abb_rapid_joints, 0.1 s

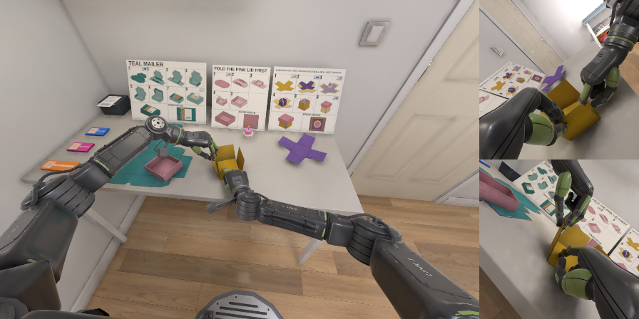R joints 49 13 -85 92 -9 -60 77, 515 87 791, 39 15 -91, 85 31 42, 0, tips 33 78 94, 29 111 120, 6 40 64, -10 37 59, -22 37 54. L joints 58 40 -57 66 113 -61 -69, 579 170 874, 11 -30 -95, -26 91 -32, 0, tips 15 -42 124, 22 -53 126, 7 -52 125, -10 -43 56, -22 -42 51. Torso joints 402. Base. Head 6 46. Camera 102 10 1372, 69 7 -72, 10 -99 0
T_ROB_R: MoveAbsJ [48.9,13.1,-84.7,91.6,-9.2,-59.6,77.1], vmax, fine, tool0;
T_ROB_R: g_MoveTo 0.0;
T_ROB_R: Set_thumb [33.1,77.6,94.1];
T_ROB_R: Set_index [28.7,110.9,120.4];
T_ROB_R: Set_middle [5.7,40.4,63.8];
T_ROB_R: Set_ring [-10.1,37.3,58.6];
T_ROB_R: Set_little [-22.0,37.5,54.3];
T_ROB_L: MoveAbsJ [58.3,39.6,-57.0,66.2,113.1,-60.7,-68.7], vmax, fine, tool0;
T_ROB_L: g_MoveTo 0.0;
T_ROB_L: Set_thumb [15.2,-42.2,124.0];
T_ROB_L: Set_index [22.2,-52.8,125.6];
T_ROB_L: Set_middle [7.0,-51.6,124.9];
T_ROB_L: Set_ring [-10.1,-43.2,55.6];
T_ROB_L: Set_little [-21.8,-41.7,50.9];
Set_torso [401.7];
Set_base [0.0,0.0,0.0];
Set_head [5.9,46.0];

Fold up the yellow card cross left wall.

T_ROB_R: MoveAbsJ [48.7,12.6,-85.2,89.7,-10.0,-58.3,78.1], vmax, fine, tool0;
T_ROB_R: Set_thumb [33.3,78.3,94.7];
T_ROB_R: Set_index [28.7,109.3,121.5];
T_ROB_R: Set_middle [5.7,40.5,63.7];
T_ROB_R: Set_ring [-10.2,37.3,58.3];
T_ROB_R: Set_little [-21.9,37.5,54.7];
T_ROB_L: MoveAbsJ [55.6,39.9,-54.6,65.4,115.9,-60.7,-72.5], vmax, fine, tool0;
T_ROB_L: Set_thumb [17.5,-75.2,106.0];
T_ROB_L: Set_index [19.2,-34.3,116.5];
T_ROB_L: Set_middle [4.1,-34.7,114.2];
T_ROB_L: Set_ring [-10.2,-43.5,55.4];
T_ROB_L: Set_little [-21.4,-41.8,51.7];
